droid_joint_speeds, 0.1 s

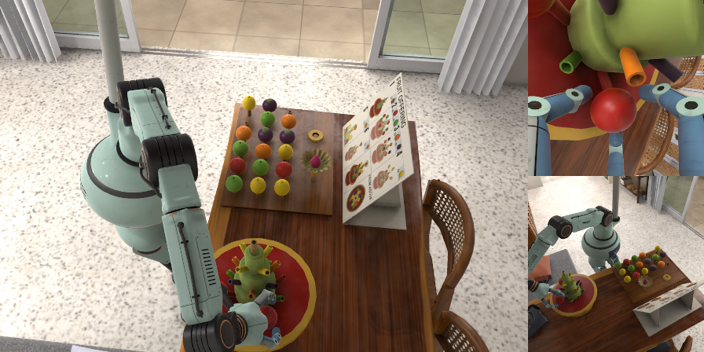R joints 89 63 55 39 87 -84, 125 -591 948, 54 33 -77, 83 -38 42, 60, tips 0 -39 146, 34 18 147, -32 18 146. Torso joints 291. Base. Camera -29 -1016 1997, 21 60 -77, 95 -32 1

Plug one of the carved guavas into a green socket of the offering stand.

[0.00, 0.00, 0.00, 0.00, 0.00, 0.00, 0.55, 0.000, 0.000, 0.000, 0.000, 0.000, 0.000, 0.011, 0.007, 0.001, 0.000, 0.000, 0.000, 0.00]
